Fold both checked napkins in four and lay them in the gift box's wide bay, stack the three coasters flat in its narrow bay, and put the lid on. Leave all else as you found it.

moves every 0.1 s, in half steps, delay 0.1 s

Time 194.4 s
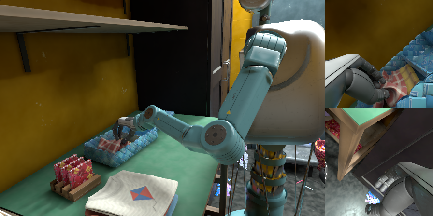C517 R616633574532594487413534535042t515518624i521575626m504575625e645517600 L453596459461590522577544455036t515479625i522427627m504429626e534565378

L480450502486500474500m500490499
L456470507481500464500
L446488511479500464500
L452498513482500470500
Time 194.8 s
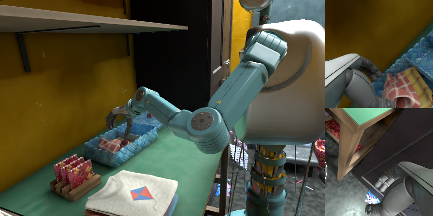C517 R616633574532594487413534535042t515518624i521575626m504575625e645517600 L448587459480597512584523451059t515490624i522416625m504416625e520556385

L472500508490500482500
L490498502496500494500
hold
L500500500
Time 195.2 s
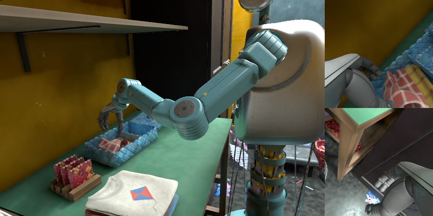C517 R616633574532594487413534535042t515518624i521575626m504575625e645517600 L444587460492600505586510450060t515491624i522416625m504416625e515554390

L504502500502500504500t500496500i500503500m500503500
L522512492510500516500t500490500i500508500m500508500
L544522485518500530500t500488500i500512500m500512500
L556528483521500536500t500498500i500501500m500501500
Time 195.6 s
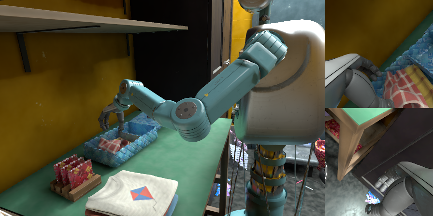C517 R616633574532594487413534535042t515518624i521575626m504575625e645517600 L446589459484598509585519451049t515485624i522421626m504421625e522557383

L554524485522500534500t500494499i499503499m500501499
L534516492514502520500t500498500i500504500m500504500
Lt500497500i500505500m500505500
L500500500500500502500t500498500i500504500m500504500
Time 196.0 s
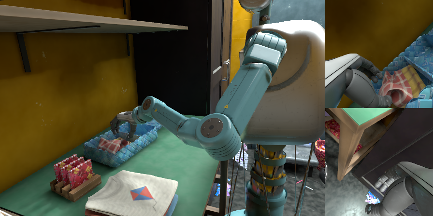C517 R616633574532594487413534535042t515518624i521575626m504575625e645517600 L454593457465591521579541454038t515479624i521426625m504426625e532562376

Lt500497500m500500499
Lt500499500i500501500m500501500
L500504500t500499500i500501500
L496520500502500504500t500501500i500500501
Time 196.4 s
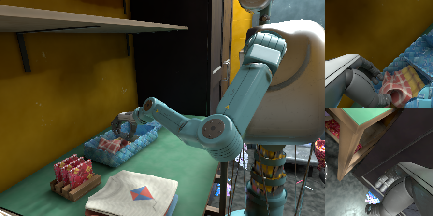C517 R616633574532594487413534535042t515518624i521575626m504575625e645517600 L454593457465591521579541454034t515477624i521429625m504428625e533562376

L492534502506500508500i500499500
L488534504
L486528506502500504500
L484524508502500504500
